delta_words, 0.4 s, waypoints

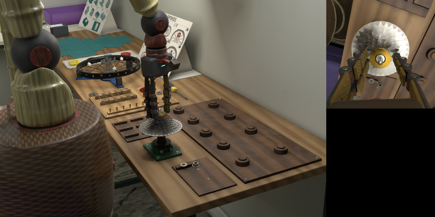R -42 537 1297, -1 100 0, 72 1 69, 49. Camera 1487, -2 38 92, 100 6 0

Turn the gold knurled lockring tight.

R near 1 ccw 51 close 40
